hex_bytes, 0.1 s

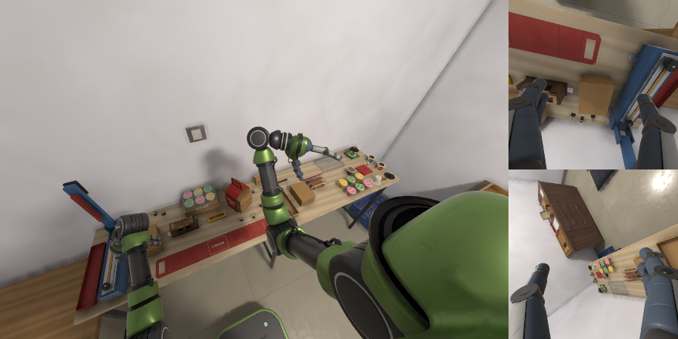R 225 418 436, 73 68 -10, -67 73 13, 126, tips 0 -75 146, 12 74 147, -12 74 147. L -488 755 273, -8 99 14, -87 0 -50, 126, tips 0 75 145, 12 -74 147, -12 -74 147. Base. Camera 1762, 0 70 71, 100 0 0

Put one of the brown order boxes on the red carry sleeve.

76A8808D57917C07A90008008008008008008008008008007C9800842800800800000800800800800800800800800800800800800
